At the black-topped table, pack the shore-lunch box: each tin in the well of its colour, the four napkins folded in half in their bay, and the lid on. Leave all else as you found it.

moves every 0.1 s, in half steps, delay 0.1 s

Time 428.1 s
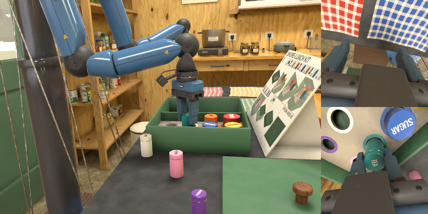C515 R517572451500600500562500422039e437520453 L528555606500600500480500402094e460519569

R500504500
R500506500
R498510499
R498514499
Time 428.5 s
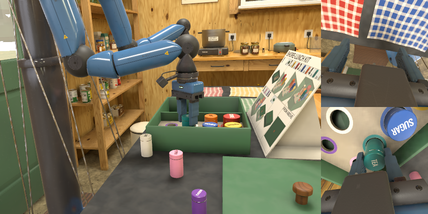C515 R517573451500600500562500422039e437520453 L528555606500600500480500402094e460519569

R500518500
R500520500
R500518500
R500516500
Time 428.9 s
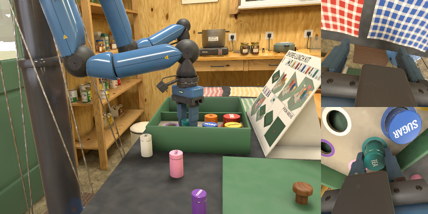C515 R517577451500600500562500422039e437520453 L528555606500600500480500402094e460519570

R500508500
hold
hold
R498500499500498500510
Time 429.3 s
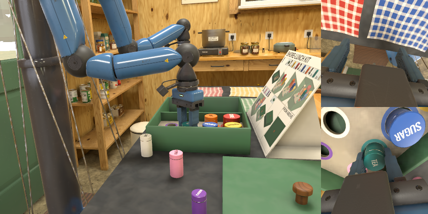C515 R517579451500600500562500422039e437520453 L528555606500600500480500402094e460519569

hold
hold
hold
hold
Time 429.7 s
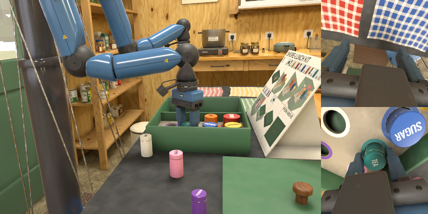C515 R517579451500600500563500422049e437520453 L528555606500600500480500402094e460519569

hold
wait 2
R500478500
R500456500
R498440499
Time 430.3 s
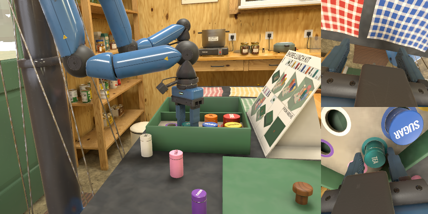C515 R517576451500600500563500422049e437520453 L528555606500600500480500402094e460519569

R493436496
R482450490500498500500
R469470484500492500500
R447488475500484500500
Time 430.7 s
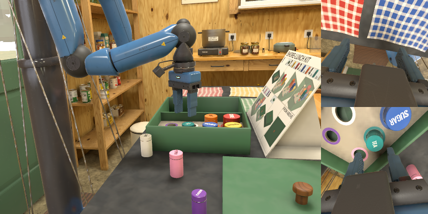C515 R514564450500600500564500423049e436520452 L528555606500600500480500402094e460519570

R429498465500476500500
R418502460500472500500
R415504458500472500500
R422506463499474502500
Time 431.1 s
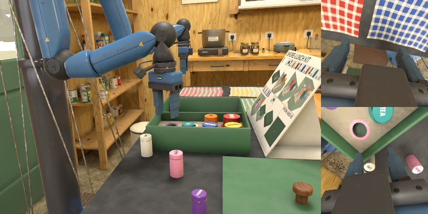C515 R501563443501600500575500434049e423522453 L528555606500600500480500402094e460519570

R435510467499476502500
R455522477498484499500
R473536487
R486554491499500502500
